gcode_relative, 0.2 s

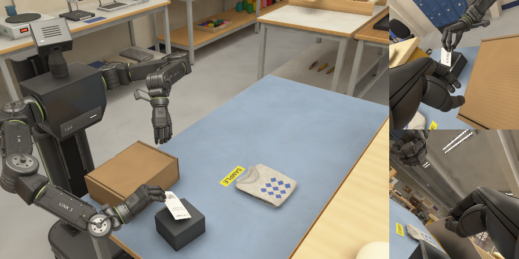R 651 -84 139, 23 85 -47, 13 45 88, 0, tips 13 34 104, 18 43 106, 3 43 104, -10 41 102, -23 39 92. L 500 66 201, -6 -7 -100, -77 64 0, 14, tips 12 -26 104, 18 -52 106, 3 -53 105, -11 -52 102, -23 -55 91. Base. Camera 1257 -591 882, -56 63 -55, 77 64 -4

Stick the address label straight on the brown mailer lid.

T1 G91 G1 X0.8 Y-0.2 Z5.5
T2 G91 G1 X0.0 Y0.0 Z0.0 A0.0 B0.0 C0.0 S14.0
